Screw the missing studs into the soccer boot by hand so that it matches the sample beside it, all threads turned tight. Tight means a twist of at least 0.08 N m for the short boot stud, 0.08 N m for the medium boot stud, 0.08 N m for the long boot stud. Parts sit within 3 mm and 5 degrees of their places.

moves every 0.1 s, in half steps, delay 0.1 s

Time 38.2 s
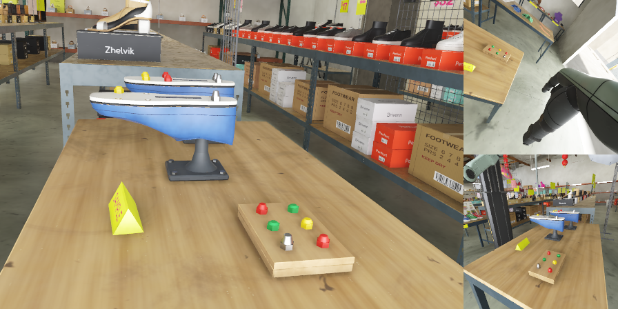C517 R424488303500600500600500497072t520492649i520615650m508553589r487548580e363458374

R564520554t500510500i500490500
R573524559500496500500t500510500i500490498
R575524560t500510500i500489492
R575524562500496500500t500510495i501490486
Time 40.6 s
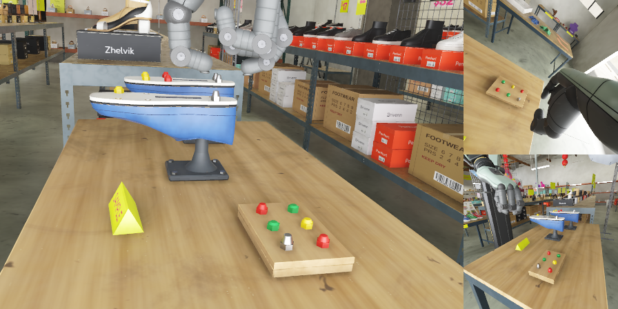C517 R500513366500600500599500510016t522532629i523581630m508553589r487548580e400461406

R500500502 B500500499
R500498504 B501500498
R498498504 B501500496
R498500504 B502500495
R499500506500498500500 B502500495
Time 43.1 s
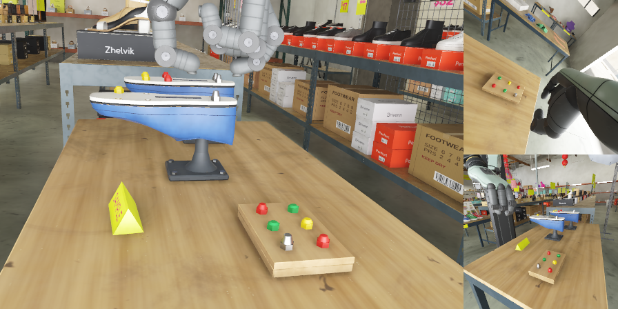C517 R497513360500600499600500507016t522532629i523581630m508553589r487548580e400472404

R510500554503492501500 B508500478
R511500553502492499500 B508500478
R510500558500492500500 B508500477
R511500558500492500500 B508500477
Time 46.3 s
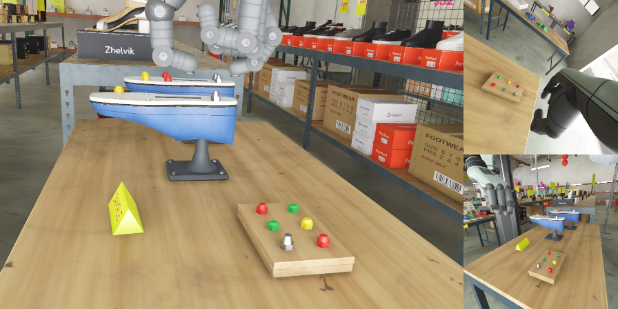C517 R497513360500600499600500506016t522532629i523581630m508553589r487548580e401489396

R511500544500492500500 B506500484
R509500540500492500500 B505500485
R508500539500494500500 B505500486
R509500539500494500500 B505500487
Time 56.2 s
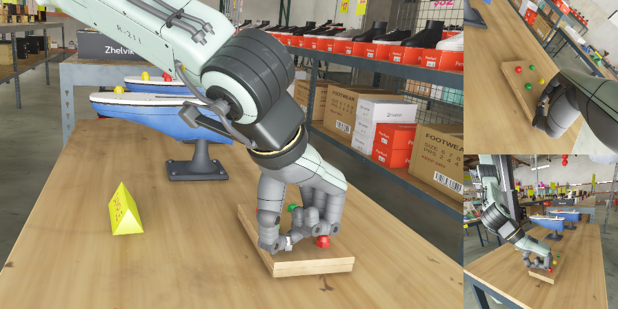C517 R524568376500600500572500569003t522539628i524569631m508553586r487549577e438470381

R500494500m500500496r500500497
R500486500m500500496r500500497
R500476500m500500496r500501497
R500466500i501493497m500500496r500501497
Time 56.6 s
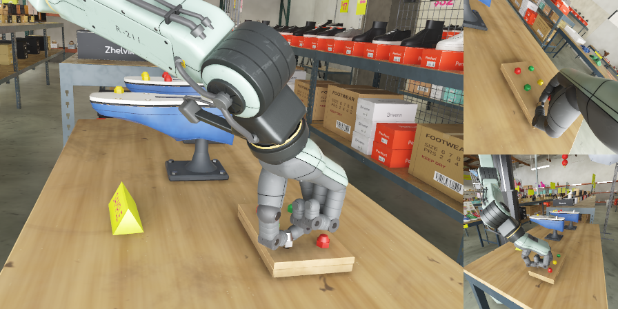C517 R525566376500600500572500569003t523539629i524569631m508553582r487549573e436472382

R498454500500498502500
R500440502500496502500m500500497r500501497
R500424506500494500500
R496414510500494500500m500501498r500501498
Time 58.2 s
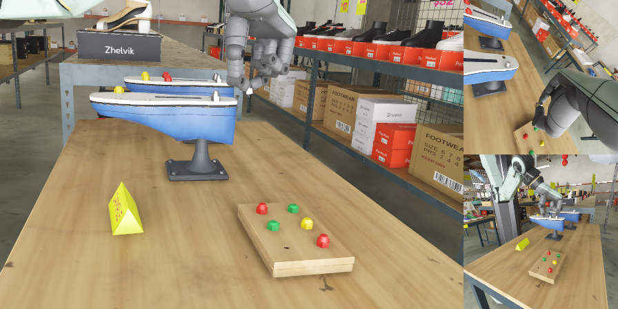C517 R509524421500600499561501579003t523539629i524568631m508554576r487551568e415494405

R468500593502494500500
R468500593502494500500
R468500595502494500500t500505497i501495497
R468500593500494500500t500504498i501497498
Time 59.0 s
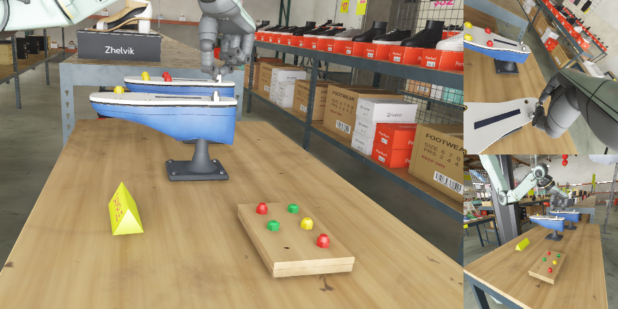C517 R496524461500600499554501584003t522539629i525568631m508554578r487551569e405499420

R494514520m500500501
R498514506
R500510500
hold
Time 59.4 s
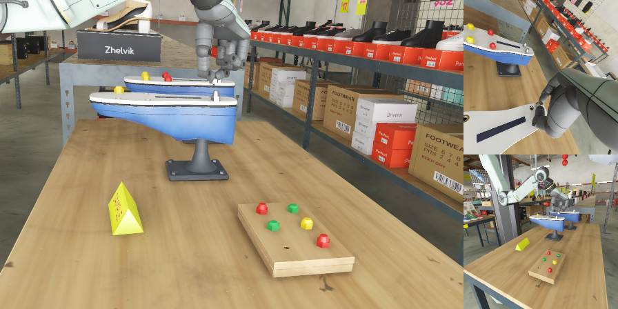C517 R494527464500600500553500585003t522539629i525568631m508553579r487551571e403500421

R500502500
hold
hold
R502500498506500508500
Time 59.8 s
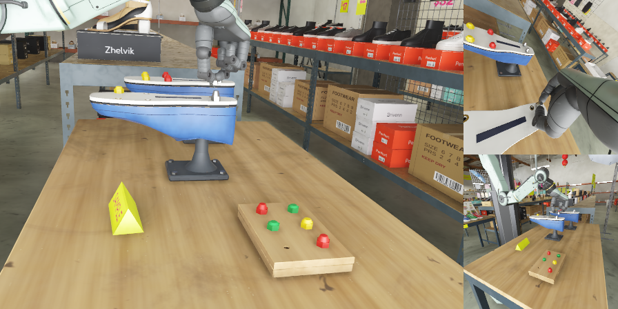C517 R494528464500600500553500585003t522539629i525568631m508553579r487551571e403500421

R504502496512500516500
R506502496516500518500
R504502498516500516500
R502500500
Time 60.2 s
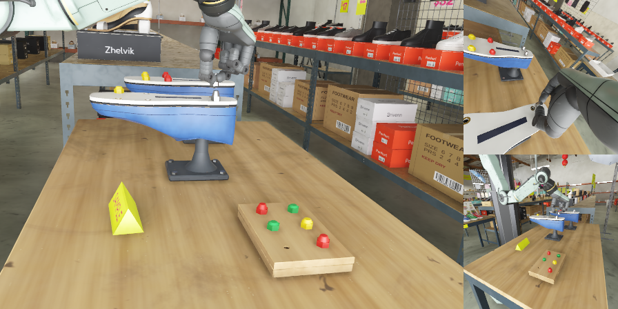C517 R495528464489599509553498585003t522539629i525568631m508553579r487551571e407498420

R500500500502500502500
hold
hold
hold
R498508502
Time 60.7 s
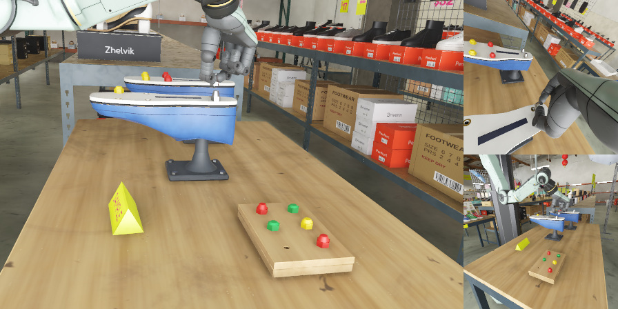C517 R495528464486598511553498585003t522539629i525568631m508553579r487551571e409497419

R494516506
R494516506
R496514502
R498510500
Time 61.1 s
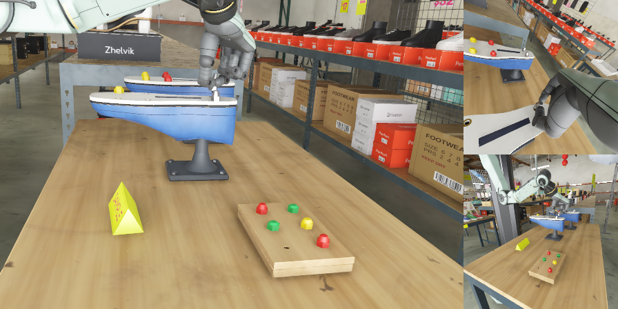C517 R494531465486598511553498585003t522539629i525568631m508553579r487551571e408498419

R500506500
hold
hold
hold
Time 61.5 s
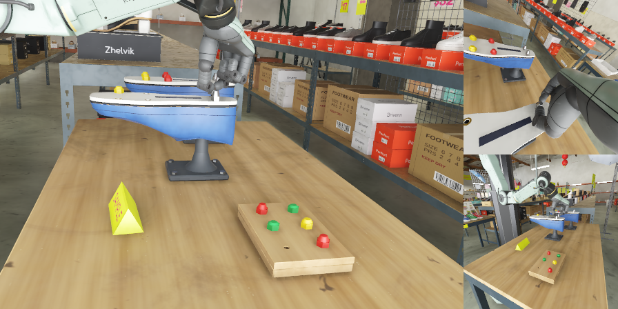C517 R494533465486598511553498585003t522539629i525568631m508553579r487551571e407498419

R500502500
R500504502
R500506502
R500504502t501505499
R500506500i500497499
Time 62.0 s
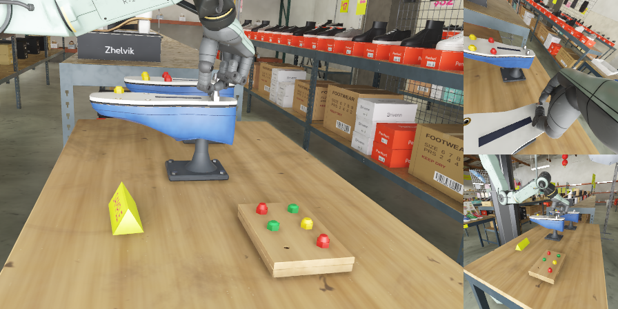C517 R494533465486598511553497585003t522538629i525568630m508553579r487551571e407498419

Rt501506498m500500498r500500499
Ri500496498r500501498
Rt501507497i501495498m500500497r500501497
hold
R498506502m500501499
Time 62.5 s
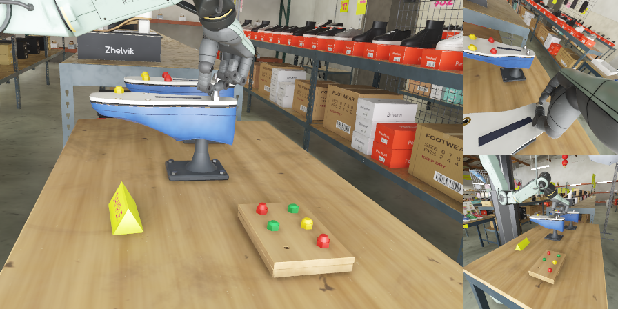C517 R494533465487598511553497585003t522538629i524568630m508553577r486551569e407498419

hold
R498506502500500502500
hold
R500500500
R500496500
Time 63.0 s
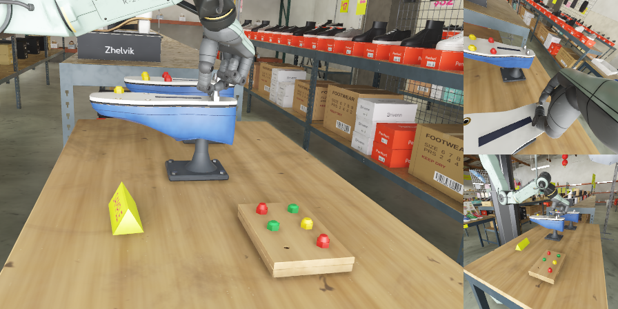C517 R494533465486598512553498585004t523538629i525568631m508554576r487551568e407498419

R500494502
hold
R500494502500500498500
hold
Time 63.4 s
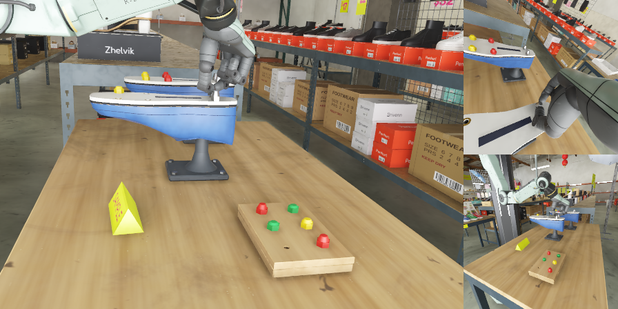C517 R494533465486598511553498585004t523538629i525568631m508554576r487551568e407498419

R500498502
hold
R500502500
hold
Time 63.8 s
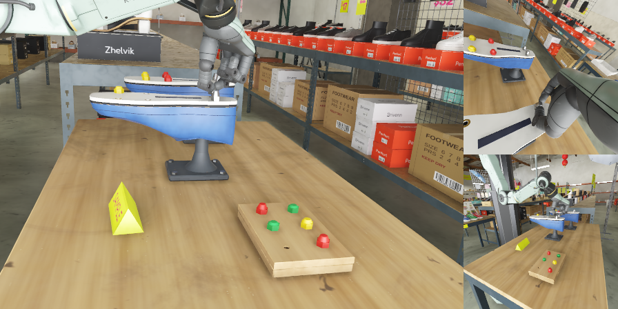C517 R494533466487598511553498585004t523538629i525568631m508554576r487551568e407498420

hold
R498502500
R498506500
R498508502t501507497i501494497
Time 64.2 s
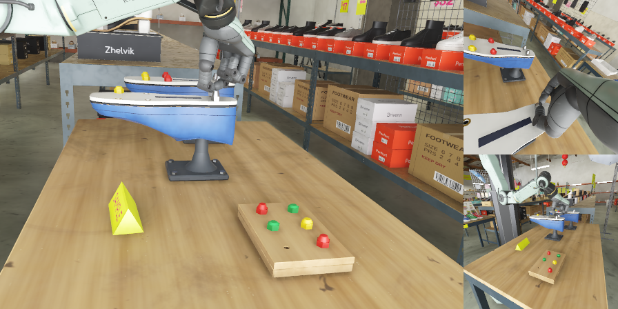C517 R494533466487598511553498585002t522539628i525567630m508554576r487551568e407498420

R498508502t501507498
R498510502
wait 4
Rt500504499i500497499
Rt500501500i500499500
Rt500499500i500501500
hold
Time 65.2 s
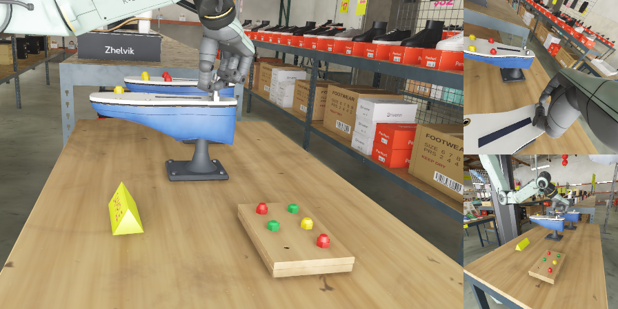C517 R494533466487598512553497585002t522539628i525567630m508554576r487551568e407498420

Rt500498501i500502500
Ri500502500
Rt500493501i499506500m500500501r500500501
Rt500490503i498512500m500499506r500498505
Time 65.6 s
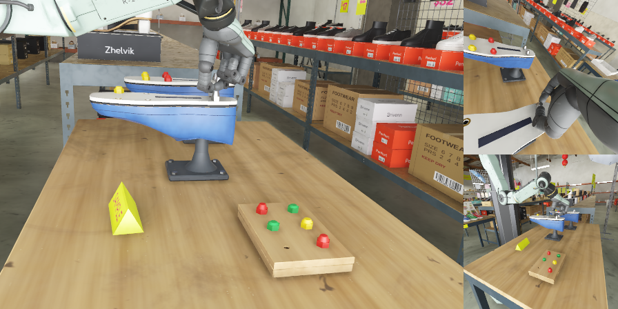C517 R494533466487598511553497585004t522538627i525568630m508554576r487551568e407498420

Rt501491503i499509501m500498509r500499506
Rt500499500m500498509r500499506
Rt500504499m500500506r500499506
R500498498t500505499i500499500m500500504r500499505
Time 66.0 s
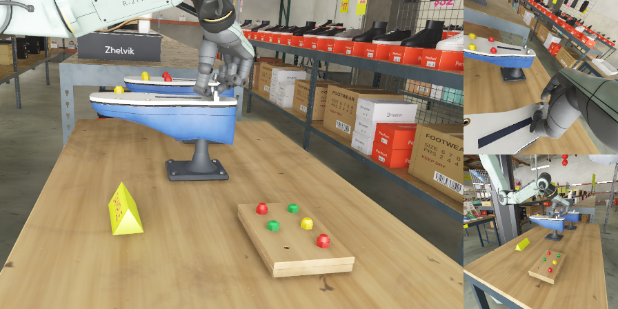C517 R494534466486598511553498585017t522529630i523579631m508552585r487550574e406498420

R500498498496500496500r500499504
R498498500490500490500t500502500m500500502
R496498500486500484500
R494498500486502482500
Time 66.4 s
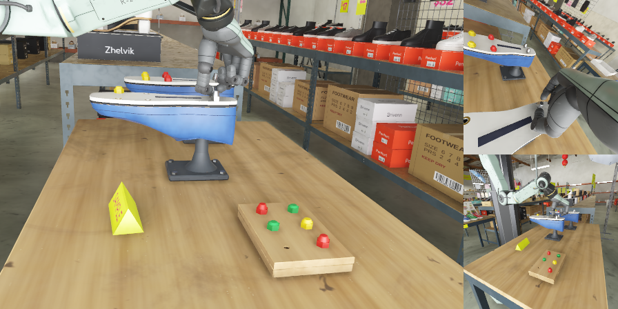C517 R494534465490599508553499585012t522534629i524578631m508552589r487549579e405499420

R496498498488502486500
hold
R500498500
hold
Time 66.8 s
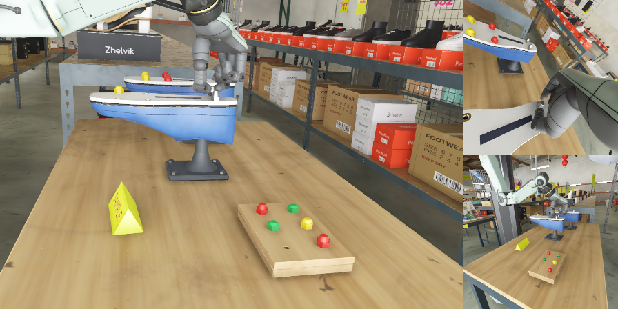C517 R493533465500600500554500584011t522535629i524578631m508552590r487549579e401501421

R500500500
R500500500500498500500t500502500i500498500
Rt500501499i500498499m500500499
R500500500500496500500t500503498i500496498m500500497r500500498
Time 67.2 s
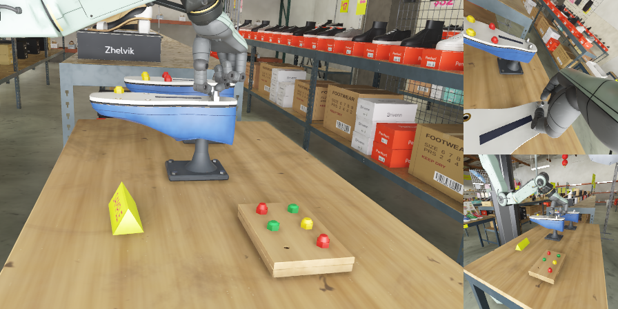C517 R493533465500600500553500585011t522535629i524577631m508552590r487549579e401501421

R500500500500494500500t500501500i500499500m500500501r500500501
Ri500499500m500500501r500500501
R500500500500498500500t500499501i500501501
Rt500500501
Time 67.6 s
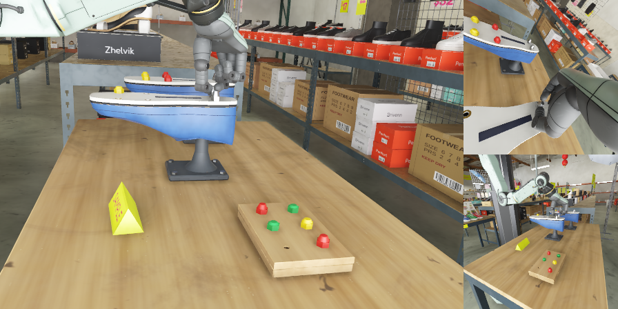C517 R493533465500600500551500586008t522537628i524575630m508552589r487548580e401500421

hold
Rt500501500
Rt500503500i500497500
R498504500500502500500t500504500i500495500
hold
R500502500502502500500t500503500i501495500
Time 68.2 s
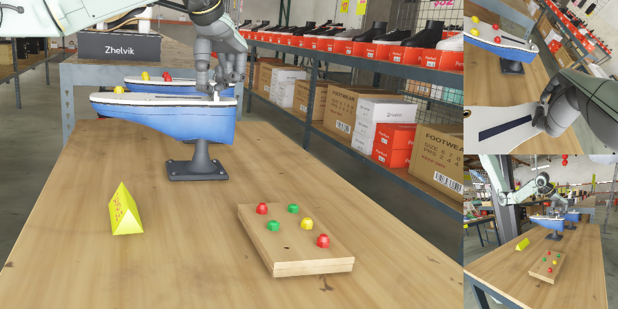C517 R493534465500600500551500586004t522539629i524573631m508552589r487549580e401500421

R500500500500518500500t500499499i500498499
R500500498500546500500t501503497i501495497m500500498r500500497
R498502498500562500500t501508495i501493495m500500496r500500496
R496500498500566500500t501509496i502492496
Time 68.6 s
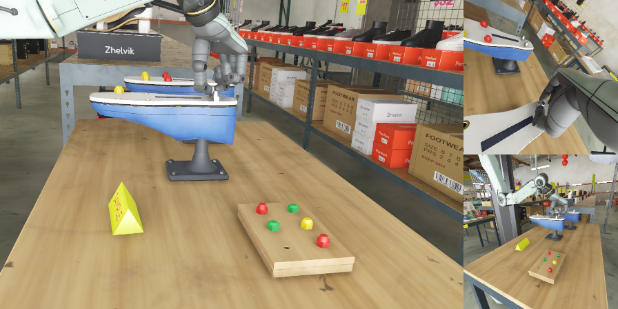C517 R493534465499600500565500576003t522539628i524570630m508552589r487549579e397502421

R498500498498564500500t501510496i502491496m500500496r500500497
R498500500498562500500m500500496r500500497
R496500500500562498500m500500496r500500497
R496500500500562498500m500500496r500501497
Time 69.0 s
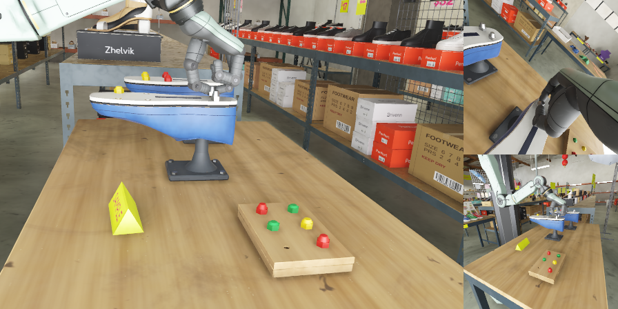C517 R493534464499600500593501536002t522540628i525570630m508552583r487549574e390504422

R498502500498562500500i501490495m500500496r500501497
R498502500498562502500
R496502500498566502500m500501497r500501497
R498502500498570500500
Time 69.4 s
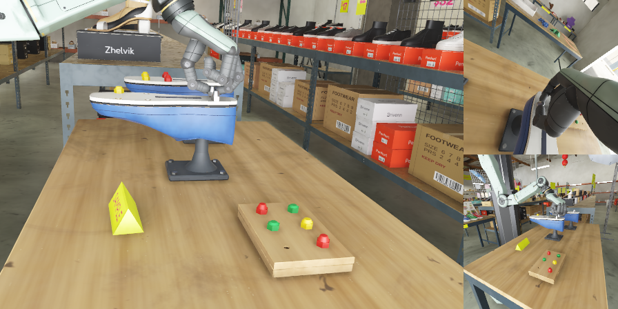C517 R493534464500600501599500489002t522540628i524570631m508552579r487550571e389504426

R498502500500572500500
R496502502500574502500m500501499r500501498
R498500502498558502500
R498500500498528502500
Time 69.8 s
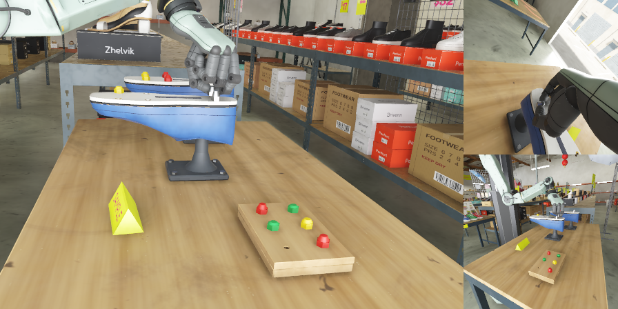C517 R492534464500600501578500438003t523540628i524570631m508554576r487551568e396500434

hold
R500500500
hold
Rt501505498i501495498
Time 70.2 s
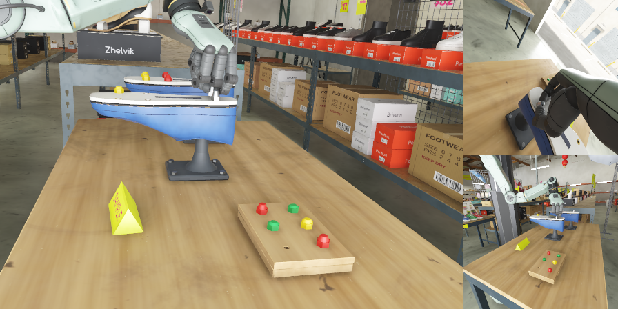C517 R492534464500600500570500428003t523540628i524570631m508554576r487551567e399499437

R500496500500498500500t500501500i500499500
R500496500500480500500t500499500i500501500
R502496500500448500500
R502498498502428500500t500498500i500502500
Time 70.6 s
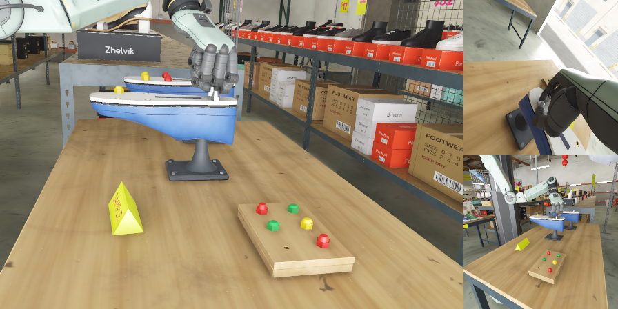C517 R492534464499600500574500433003t523540629i524571631m508554576r487551567e398500436

R500500498502426500500t500498500
R502500498502428498500t500497500i499504500m500499502r500499502
R502500500502428498500t500499500m500499505r500498505
R502500502502430500500m500499506r500498506
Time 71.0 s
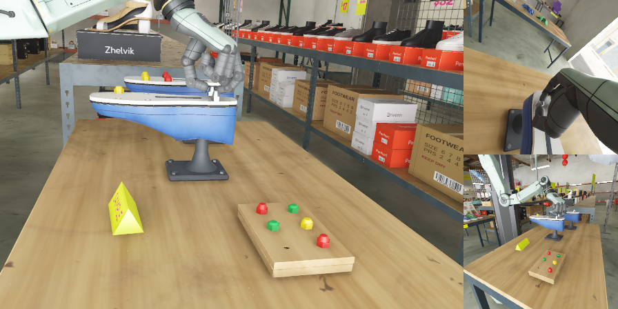C517 R492533464499600500598501482007t522538628i524573631m508554576r487551568e390503427

R502500502502432500500m500500507r500499507
R502500500502434498500m500500507r500499506
R502500500502434498500m500499506r500499505
R502500500502434500500r500500503
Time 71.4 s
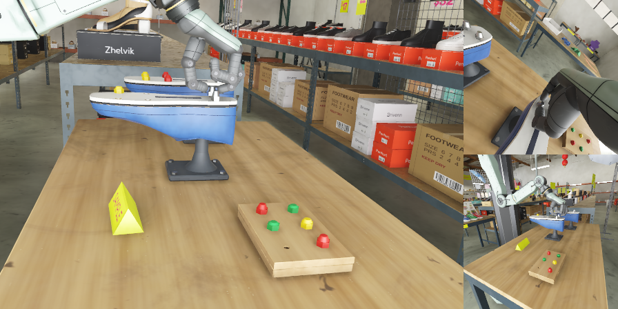C517 R493533464500600500594500534008t522537629i523576631m508553585r487549576e390504423

R502500502502434502500m500500502r500500502
R502500502500432500500
R502500502500428500500
R502500502502434502500
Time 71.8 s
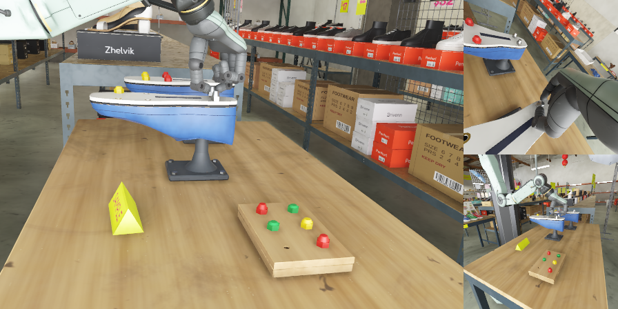C517 R493533465500600500564500577008t522537629i523576631m508552589r487548579e397502421

R500498500502462502500
hold
R498500500500498500500
hold
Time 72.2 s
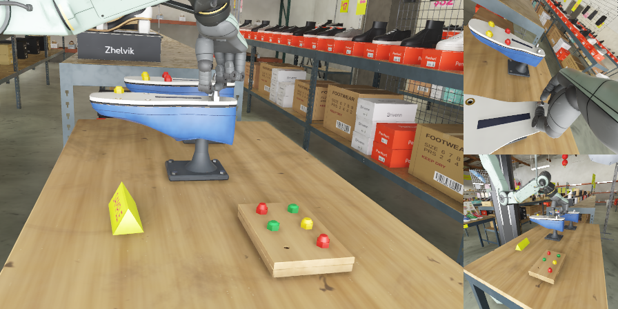C517 R493533465500600500538500593008t522537629i523576631m508552589r487548579e405499421

hold
R502502500500502502500t500501500i501497500
R502506500t500504500i501495500
R500504500498504500500i501495500
